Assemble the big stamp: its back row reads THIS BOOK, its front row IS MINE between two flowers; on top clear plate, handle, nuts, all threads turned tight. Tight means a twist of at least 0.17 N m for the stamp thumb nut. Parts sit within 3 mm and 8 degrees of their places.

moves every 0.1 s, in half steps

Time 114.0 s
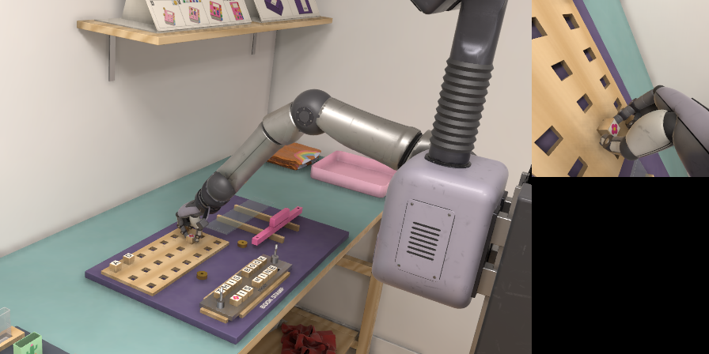C521 R475673578512597522413500549008t513524604i513554606m506536562r492534555e535575534

R503472496t500501500i500498500
R510452493t500505499i501494498m500500499r500500499
R525436487t501510497i502490496m500500497r500500497
R549442477t501512496i502488496
R570456465501500497500t501513496i502488496m500500497
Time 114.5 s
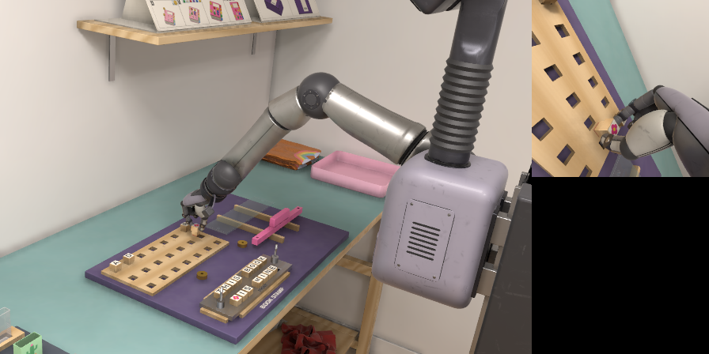C521 R479664577512597523413500549006t513525604i513552605m506537559r492534553e537567533

R588474456m500500497r500500498
R603484446r500500498e577440561
R613490440m500500497r500500498e585450566
R619494435e586458563
R622496431499498503500m500500497r500500498e579468551
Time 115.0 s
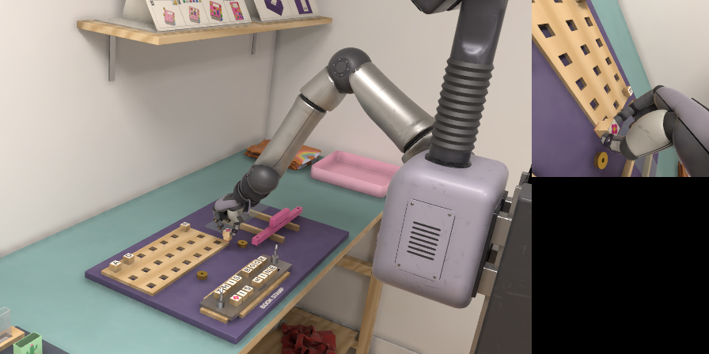C521 R498662568513596523413500549006t513525604i513552605m506537556r492534551e551555543

R624498430e573474543
R622500431e567482537
R616502437m500501499r500501498e558490533
R603508443e545502530
R580516455
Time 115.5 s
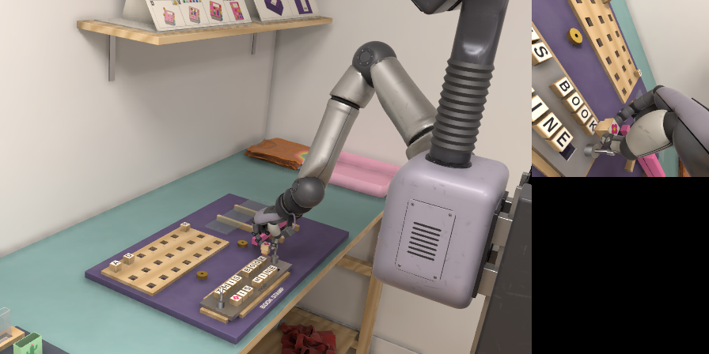C521 R522662555512597523413499548007t513525604i513552605m506537553r492535548e564551550

R556522468
R531518481r500501499
hold
hold
hold
hold
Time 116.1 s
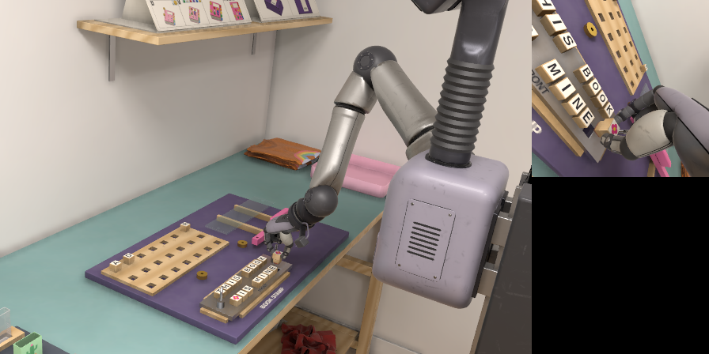C521 R528665552512597522413500548007t513525604i513552605m506538553r492536547e565554553

hold
R500514500500502500500
R500530500500504500500
R499540498
R499538498t501509498i501491498
